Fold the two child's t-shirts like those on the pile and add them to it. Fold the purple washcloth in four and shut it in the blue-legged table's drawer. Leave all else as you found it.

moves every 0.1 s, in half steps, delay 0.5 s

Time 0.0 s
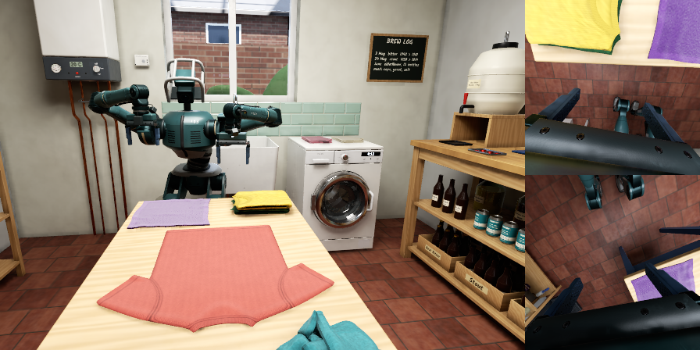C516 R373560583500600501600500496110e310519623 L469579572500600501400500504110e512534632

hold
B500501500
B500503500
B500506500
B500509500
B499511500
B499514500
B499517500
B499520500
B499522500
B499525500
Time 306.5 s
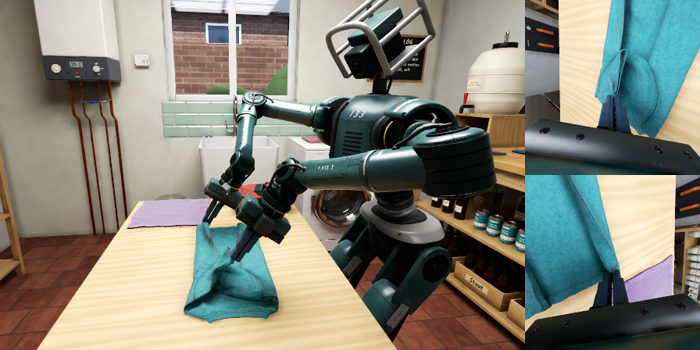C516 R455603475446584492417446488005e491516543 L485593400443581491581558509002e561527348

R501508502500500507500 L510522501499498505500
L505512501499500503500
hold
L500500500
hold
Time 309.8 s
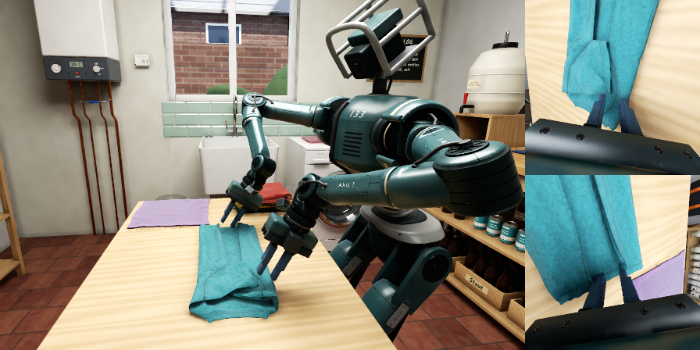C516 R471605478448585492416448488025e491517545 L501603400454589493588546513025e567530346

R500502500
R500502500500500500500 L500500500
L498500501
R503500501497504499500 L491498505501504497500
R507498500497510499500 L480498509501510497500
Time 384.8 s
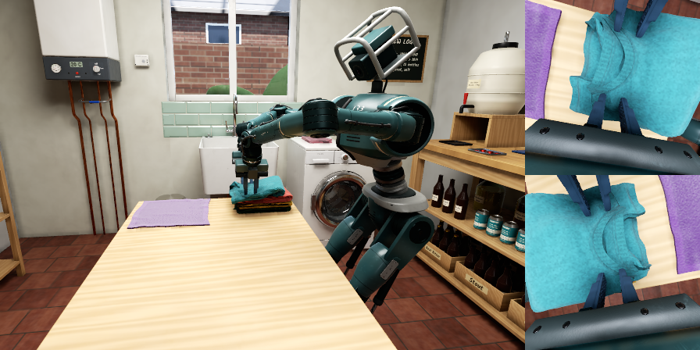C516 R484593546505594467401500485024e519531629 L488595517496597525599500515024e534520447

hold
hold
hold
hold
R500490500 L500490500
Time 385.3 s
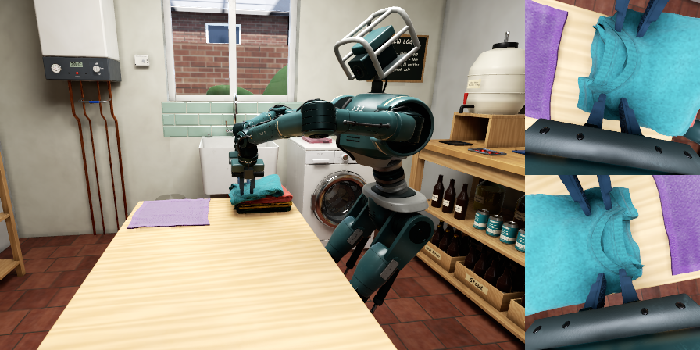C516 R482593546505594467401500485024e519531627 L485595517496597525599500515024e534521448

R500478500 L500476500
R500464500 L501462502
R500456500 L503456501
R500450500 L503450501
R501448502 L504446500
R503448501e503470501 L505446501e509470495
R507452500 L507450500e508470498
R507460500 L507458500e508474498
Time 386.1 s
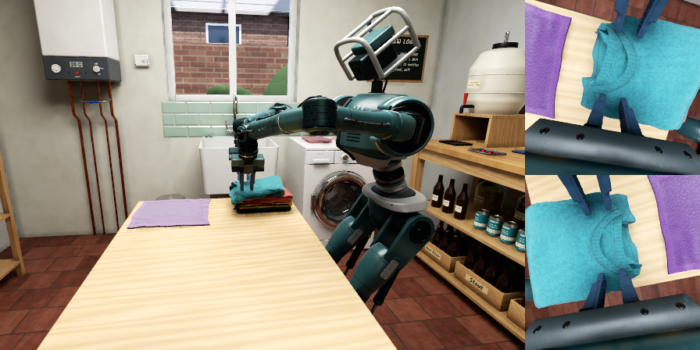C516 R482586546505594467401500485024e519529628 L486588517496597525599500515024e535518447

R505470501 L505468501
R503484501 L504484502
hold
R500500500
hold
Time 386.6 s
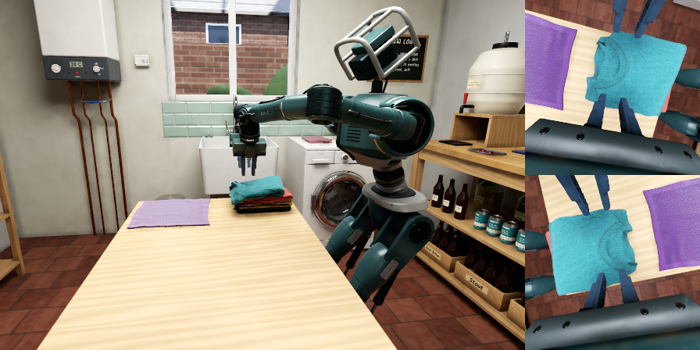C516 R483573546505594467401500485024e520522629 L487574517496597525599500515024e537511446

hold
B500504500
B501510500
B501517501
B501524501
B501529501
B501532501
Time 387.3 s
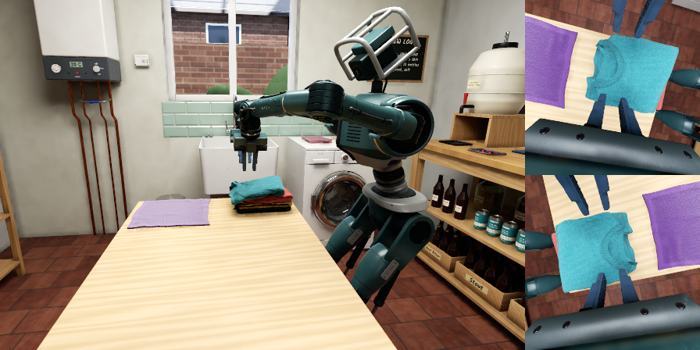C516 R483571546505594467401500485024e520521629 L488572517496597525599500515024e537510446

B501533501
B502533501
B502531501
B501529501
B501524501
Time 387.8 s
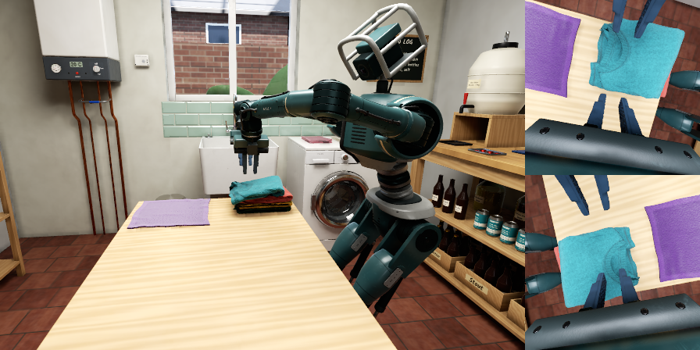C516 R485571532505594467401500485024e521521615 L489572504496597525599500515024e538510432

B501518501
B501511501
B502504500
B511502500
B525504500
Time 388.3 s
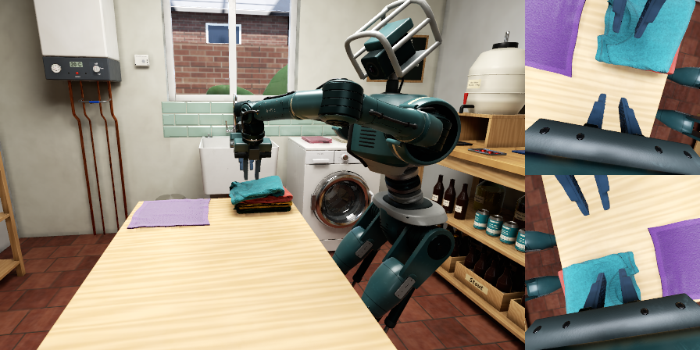C516 R486571516505594468401500484024e522521599 L491572487496597525599500516024e540510416

B539507500
B545508500
B539507500
B525505500
hold
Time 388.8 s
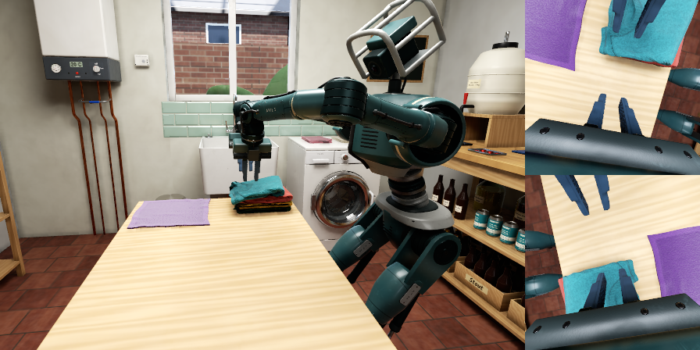C516 R482571512505594467401500484024e518521594 L487571483496597525599500516024e536510412

hold
hold
hold
hold
hold
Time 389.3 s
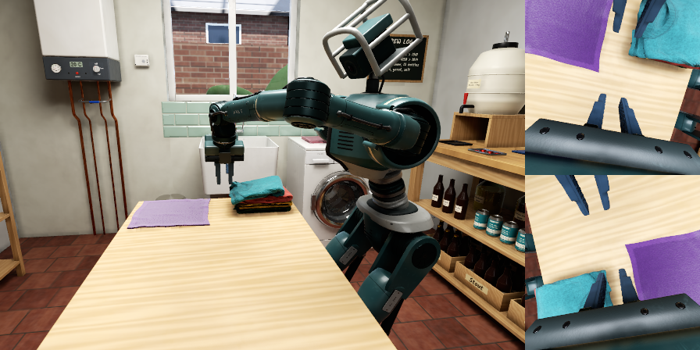C516 R465571506506594468401500484024e501521589 L470572477496597526599499516024e520510406

hold
R485500518503500501500 L490508506497500499500
R468502537507500500500 L481516511495500499500
R454506552510500501500 L472522516493500500500
R449508560513500502503 L467526519490500499503
R446512566515502503500 L465534520490502499500
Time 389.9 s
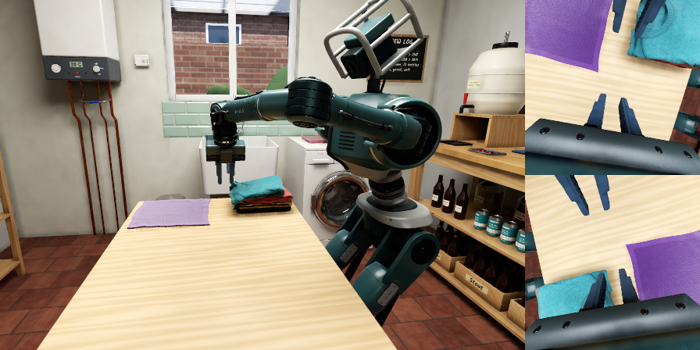C516 R466571506505594467401500484024e502521589 L471572477496597525599500516024e521510406

R445516569518502503500 L464538521488502500500
R449522568520500502500 L464542521486500499500
R456528567520500502500 L466544522486500499500
R464534562518500503500 L470546520487500498500
R476538555518500503500 L473546518488500500500
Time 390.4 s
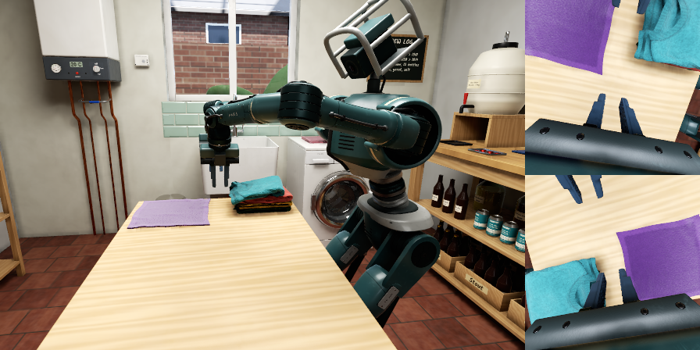C516 R456572518504597475401500484027e502521589 L465577481497598519599499516027e515513417

R488548546514500504500 L478548515488502500500e495526559
R494560541508500502500 L482546513493500500500
R498570533505500501500 L485542511496500500500
R498572524505500501500 L489540509496500500500
R500566516 L492534507496500500500
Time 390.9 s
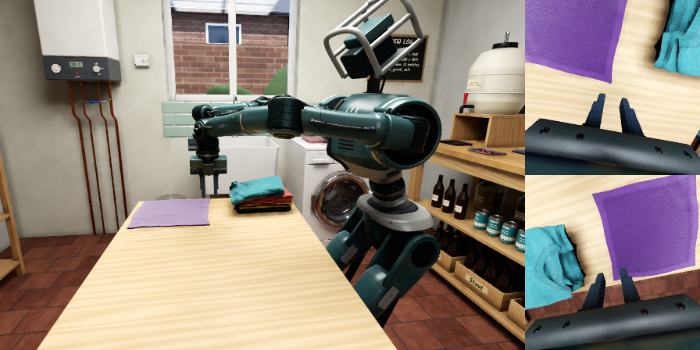C516 R444580535502600492401501485027e501523588 L456589486500600507599499515027e511522435

R500556512503500501500e498516497 L496526505
R500530507 L498514501498500501500
hold
R500500500
hold
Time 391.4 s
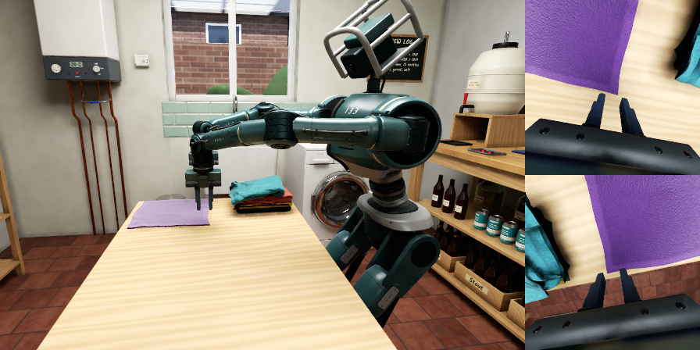C516 R443597544500600499401500485027e502530590 L452601489500600501599500515027e510529446

R500502500500500500503 L500502500500500500503
R497516499 L498516501
R494532501 L496532500500500500504
R494542501 L496542500
R494538501 L496540500
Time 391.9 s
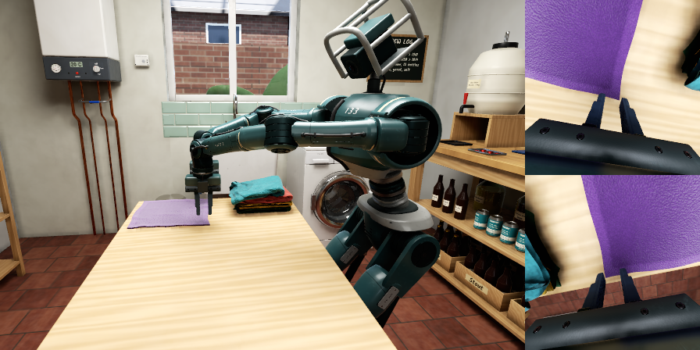C516 R443603546500600500401500485027e502531589 L452603490500600500599500515027e510531447

R496524500 L497524499
hold
hold
hold
R498506501502500499494 L496504500500500500493
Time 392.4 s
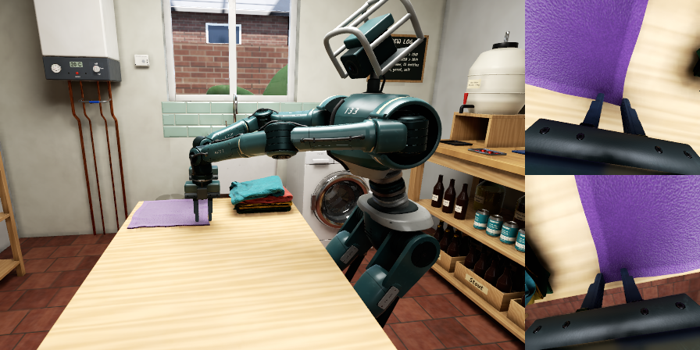C516 R442609546500600500401500485030e501534588 L451610490500600500599500515031e511535449

R496506500502500499490 L495506499500500500490
R494506501500500500500 L496506500
R496506500500500500492 L496504500499500498491
R496506500 L493504500
R496506500501500497496 L495506499500500500497
R494506501 L495506499
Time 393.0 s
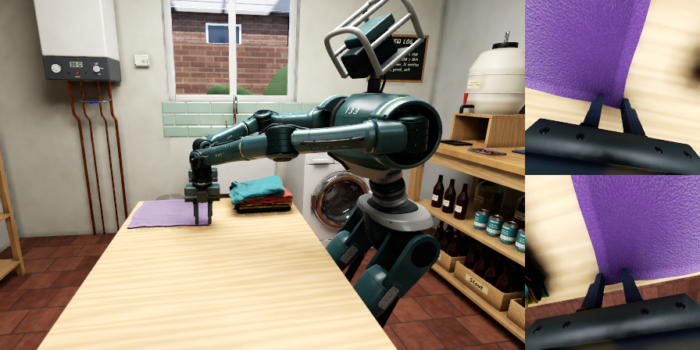C516 R441610546500600500401500485026e501535586 L450612490500600500599500515023e511537451

R496508500500500500497 L492506498500500500495
R495506503 L492506498
R495506503 L495506499
R494506501 L494506497
R494506501 L494506497
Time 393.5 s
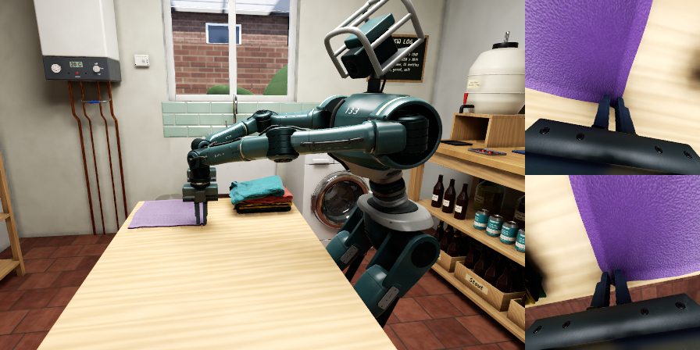C516 R439610545500600500401500485010e500535585 L449612490500600500599500515011e512538453

hold
hold
hold
R499498503501500502500 L499496498499500503500
R501488502500500504500 L499488498499500505500
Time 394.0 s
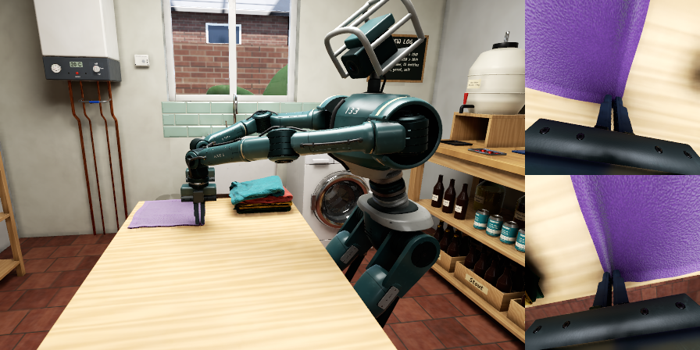C516 R438610545500600499401500485005e500535584 L448612489500600500599500515006e512540456

R501480502500500504500 L501480497499500505490
R501474502500500507500 L502476496499500505500
R501472502500500507500 L503472498499500505500e495464475
R501470502500502507500 L503470498500500507500
R502468499500500507500 L502468496498500508500
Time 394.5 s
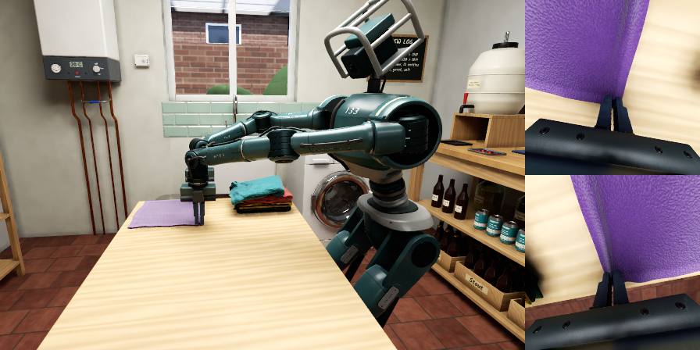C516 R438610545499600500401499485005e500535585 L447611490499600500599501514005e512538453

R503466498500500507500 L502466496498500508500
R502462499499500510500 L503464498498498508500
R502462499499500510500 L503462498498498508500
R503462498499500510500 L503460498498500508500
R503460498499500510500 L502458496499500510500
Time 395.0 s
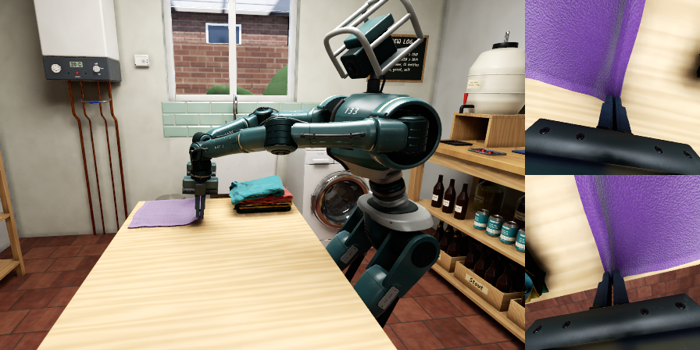C516 R439603545493600499401493486005e502531590 L448604489492600499599508514003e510529446

R504456495498500508500 L504456495499500510500
R505454493500500507500 L503454494498500508500e507458484
R504450491500500507500 L504452491499500505500
R506448490500500507500 L505448488500500507500
R505446485498500508500 L505446485498500508500
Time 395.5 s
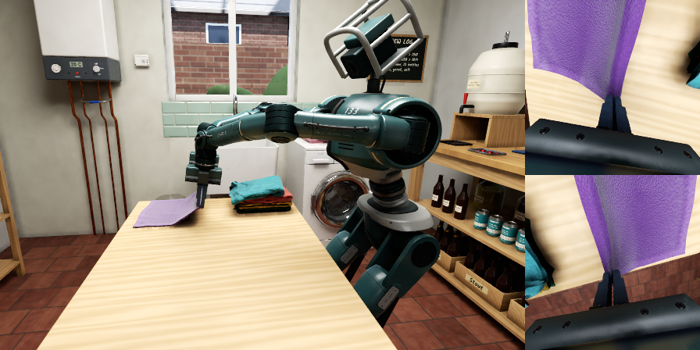C516 R439593544484599498402484486005e505526595 L449594489485599498598516514003e511520440

R506444483498500508500e506472503 L503444482498500508500
R507444480501500509500 L504444479498500508500
R508444477501500509500 L507444475499500510500e516458472
R507446475499500510500 L508446474499500510500e518456471
R508450474498500508500 L507452473498500508500e518464471
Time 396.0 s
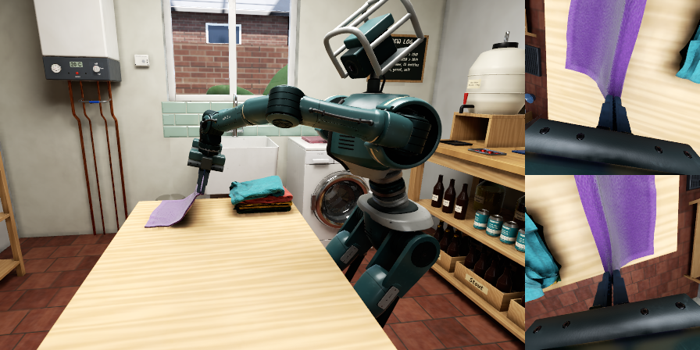C516 R441579542477597496404477486005e507521597 L450581487477597497596523514003e513510434

R509454472500500507500 L508454470497500506500e520470470
R510456466499500505500 L508456465499500505500e520474467
R511456459 L511456459e522474462
R511456455499500503500 L511456452499500503500
R513458446 L513458446
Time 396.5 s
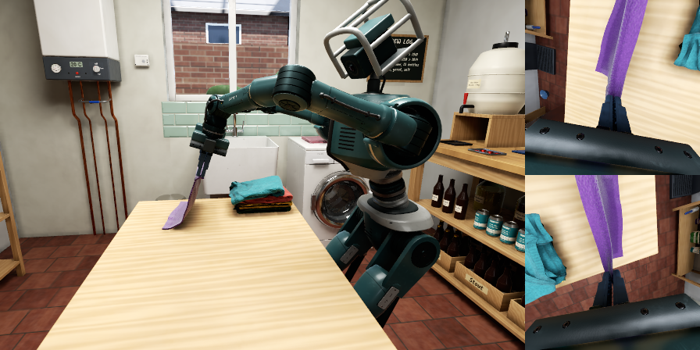C516 R443564536469595495406468486005e508514597 L451566481469595496594532514003e517500427

R514462441501500502500 L514462441499500503500
R515468438499500503500 L517468437
R515476438499500503500 L517476437499500503500e534488450
R517484437 L517486437e535490452
R517494442501500502500 L516494440
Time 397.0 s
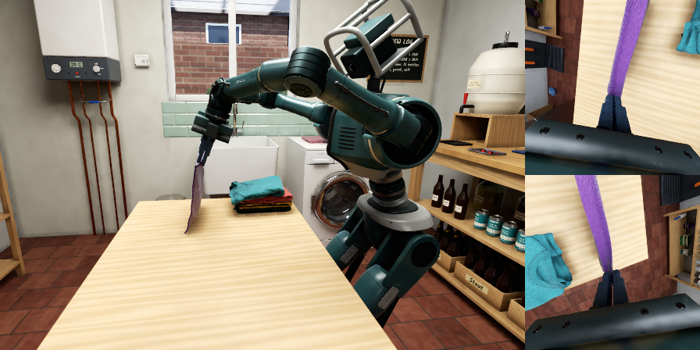C516 R446553526465594494407465486005e506508591 L454554470465593495593536513003e523493416

R511498463 L512500461
R503500489
hold
hold
hold
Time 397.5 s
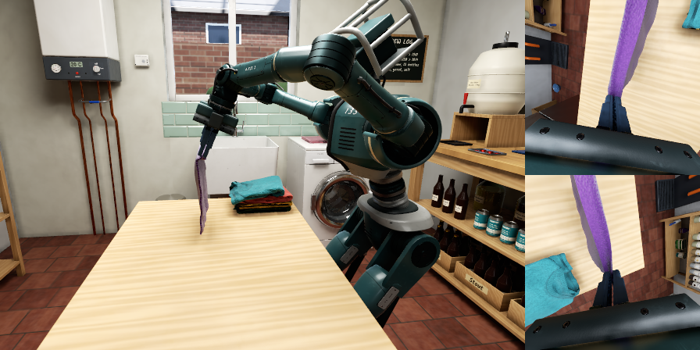C516 R450546511464593494408463486005e503504581 L458547455463593495592537513003e531491405

hold
hold
R507502468 L509500467
R517504437 L518502434
R525506419 L524506417
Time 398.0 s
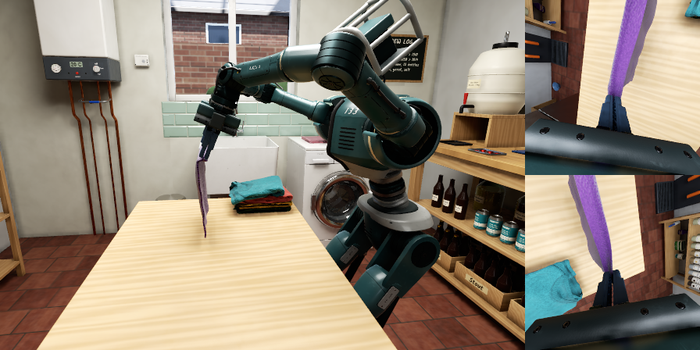C516 R451546506463593495408463486005e502504578 L460547450463593495592537513003e533491401

R525506423 L525508423e543510447
R523508436 L525508435e541510455
R525508444 L525510444e538510462
R527510459 L526512457
R531510473 L531512473
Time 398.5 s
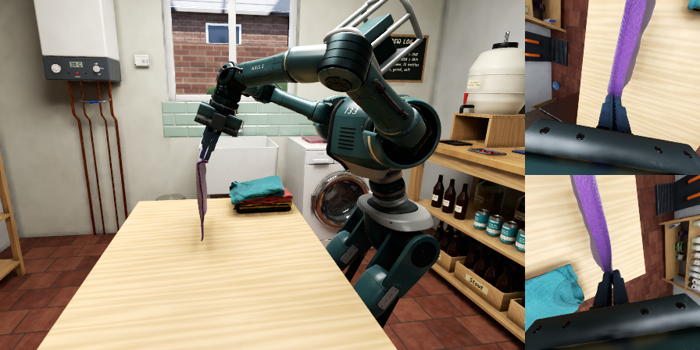C516 R454546497463593495408463486005e499503569 L462548442463593495592537513003e539493392

R540516486499500498500 L540514486499500498500
R551520492 L551520492500500496500
R560524495501500497500e503494505 L559524494
R562526499500500496500 L561526497501498497500
R559526503500500496500 L561528502501498497500
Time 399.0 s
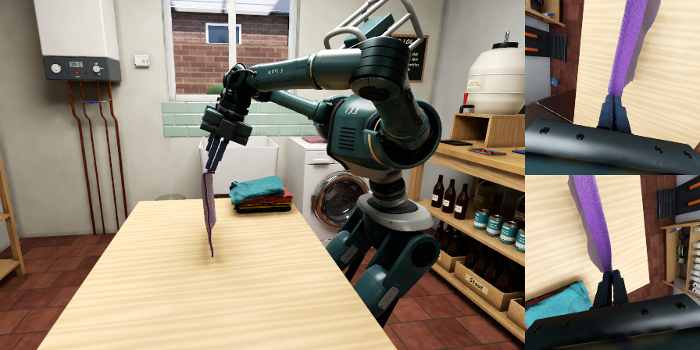C516 R460549483463593495408463486005e498502559 L468550427463593495592537513003e547496384

R557528506501500495500 L556528505500500496500
R552530507501500495500 L551528505499500494500e521506488
R548530507501500495500 L548528507500500493500e517504490
R546530508500500493500 L546530508501500495500e515510489
R543530507500500493500 L542532505501500495500e513512490
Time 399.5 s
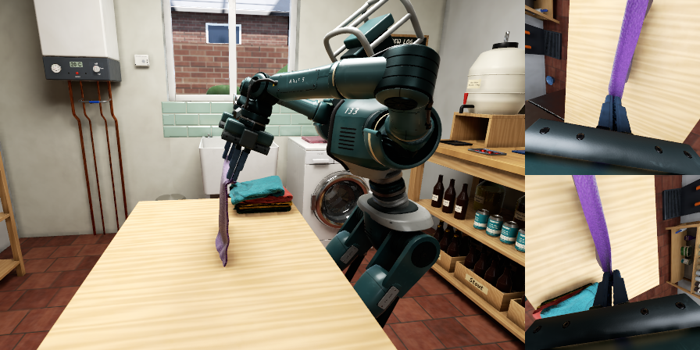C516 R475555481465594495407465486005e498502559 L484556425465594495593535514003e557500375

R542532505501500495500 L541532504500500493500
R540530505501500495500 L540530505500500493500
R538528506500500493500 L538530506501500495500
R535530505500500493500 L535530505501500495500
R534530506502500492500 L533530504500500493500
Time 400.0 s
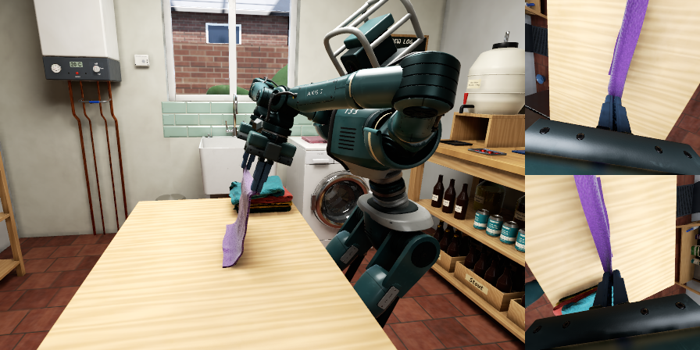C516 R487562482469595495406469486005e498503560 L496563427469595495594531514003e561502373

R533528504502500492500 L533528504501500490500
R530526504501500490500 L530528504501500490500
R528526505501500490500 L527526503501500490500
R525526504502500492500 L525526504499500491500
R525526504502500492500 L525524504499500491500
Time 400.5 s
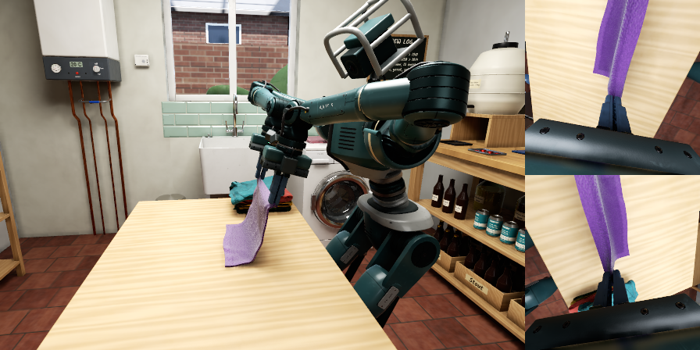C516 R499571484475597496404475486005e497508559 L507572428475597497596525514003e564506370

R523524503502500492500 L523524503502500492500e500520496
R521522504500500493500 L520524502502500492500e500522493
R518520503500500493500 L519522501500500493500
R516520504500500493500 L517518502500500493500
R515520503501500495500 L515518503
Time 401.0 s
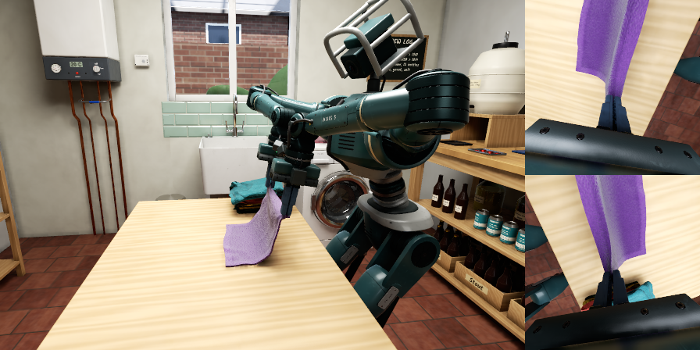C516 R507578485483599498403483486005e495512558 L515579430483599497597517514003e563509370

R514516501501500495500 L513516502500500496500
R508508502 L508510502
L503504501501500497500
R500500500
hold
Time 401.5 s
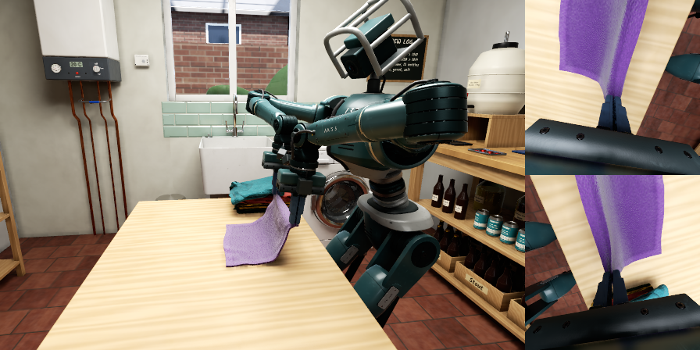C516 R512584486490599498402490486005e495516557 L520585430490599499598510515003e563513369

hold
hold
hold
hold
R493500500501500497500 L495500499500500496500
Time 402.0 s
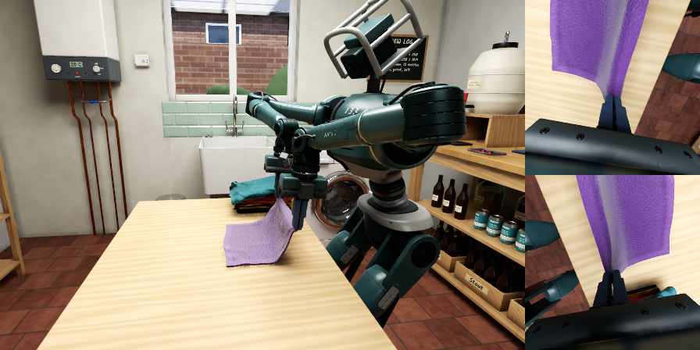C516 R513586486492600499401491485005e494517557 L521587431492600499599509515003e563513369

R487500501500500493500 L487500498500500493500
R479502500501500490500 L481500499501500490500
R477502500502500487500 L477502500502500487500
R474504499503500485500 L471502498503500485500
R471504498503500485500 L468504497502500483500
R467506498503500482500 L466504497502500483500
R465506499503500482500 L466506497502500480500
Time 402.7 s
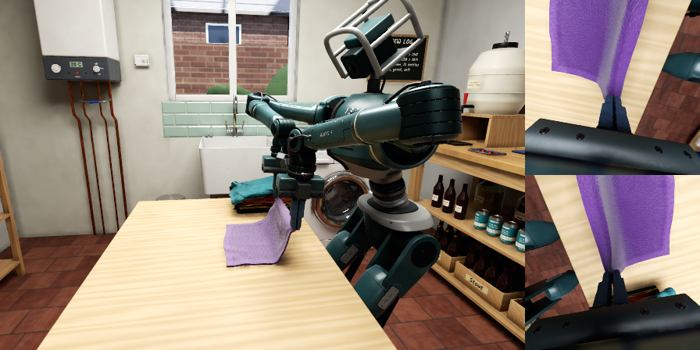C516 R511586486496600499401496485005e494518559 L519587430496600499599504515003e560513370

R462508499502500480500 L461508497502500480500
R461510497502500480500 L459510496502500480500e453498530
R460516498504500479500 L456514496501500478500
R457520497504500479500 L455518494501500478500
R457524497505500481500 L455524494502500480500
